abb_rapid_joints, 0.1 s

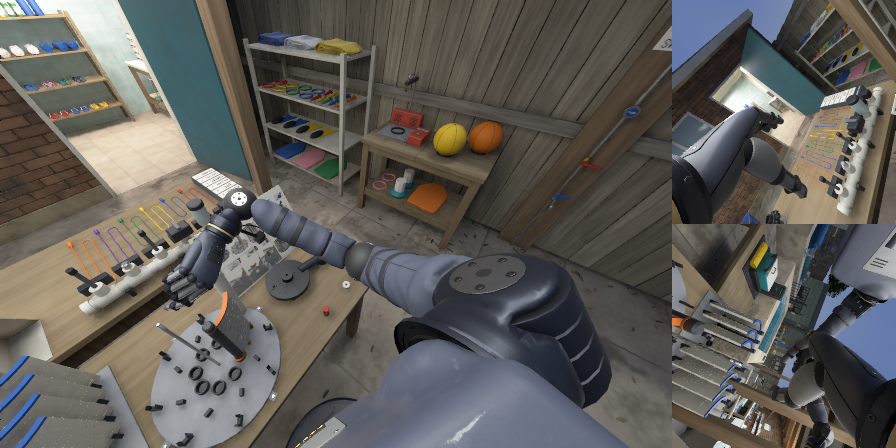R joints 42 15 -35 87 104 -85 -140, 488 63 1172, 26 89 -38, -96 27 -3, 25, tips 15 19 124, 15 75 125, 6 43 75, -10 40 66, -21 39 59. L joints 62 39 -33 76 61 -53 -19, 750 290 1282, 50 -4 -87, -75 49 -45, 96, tips 15 12 123, 21 -106 124, 4 -106 125, -13 -107 122, -28 -104 102. Torso joints 879. Base. Head -40 46. Camera 112 -52 1591, 53 -45 -72, -64 -77 0
T_ROB_R: MoveAbsJ [42.1,14.6,-35.2,87.3,103.6,-85.4,-140.4], vmax, fine, tool0;
T_ROB_R: g_MoveTo 25.3;
T_ROB_R: Set_thumb [14.8,18.9,124.5];
T_ROB_R: Set_index [15.1,75.3,125.2];
T_ROB_R: Set_middle [6.5,43.2,74.5];
T_ROB_R: Set_ring [-9.7,40.0,65.8];
T_ROB_R: Set_little [-21.1,39.3,59.3];
T_ROB_L: MoveAbsJ [62.0,39.4,-33.0,75.7,61.2,-53.1,-18.6], vmax, fine, tool0;
T_ROB_L: g_MoveTo 96.0;
T_ROB_L: Set_thumb [15.0,12.0,123.1];
T_ROB_L: Set_index [21.1,-105.7,124.2];
T_ROB_L: Set_middle [4.0,-106.2,125.3];
T_ROB_L: Set_ring [-12.6,-106.9,121.5];
T_ROB_L: Set_little [-28.2,-104.4,102.2];
Set_torso [878.7];
Set_base [0.0,0.0,0.0];
Set_head [-40.0,46.0];

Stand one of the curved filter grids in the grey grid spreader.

T_ROB_R: MoveAbsJ [42.2,14.4,-35.3,87.3,103.5,-85.4,-140.3], vmax, fine, tool0;
T_ROB_R: g_MoveTo 25.8;
T_ROB_R: Set_thumb [14.9,18.7,124.5];
T_ROB_R: Set_index [15.0,75.1,125.2];
T_ROB_R: Set_middle [6.5,43.2,74.7];
T_ROB_R: Set_ring [-9.8,39.9,65.7];
T_ROB_R: Set_little [-20.8,39.4,59.4];
T_ROB_L: MoveAbsJ [62.0,39.4,-32.9,75.6,61.4,-53.1,-18.8], vmax, fine, tool0;
Set_base [0.0,0.0,0.8];
